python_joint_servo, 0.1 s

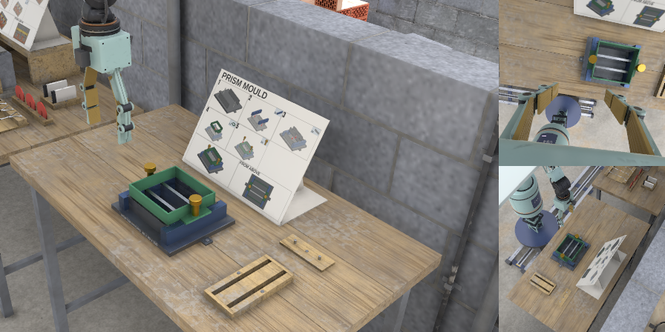R joints 19 19 121 0 40 163, 591 -197 247, 0 0 -100, -4 -100 0, 120. Torso joints 138. Base. Camera -119 -1275 912, 64 56 -52, 68 -73 5
arm.servo_j([0.338, 0.334, 2.105, 0.000, 0.700, 2.845])
arm.gripper.move(0.120)
torso.move(0.138)
base.move(0.000, 0.000, 0.000)

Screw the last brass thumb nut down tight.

finish()
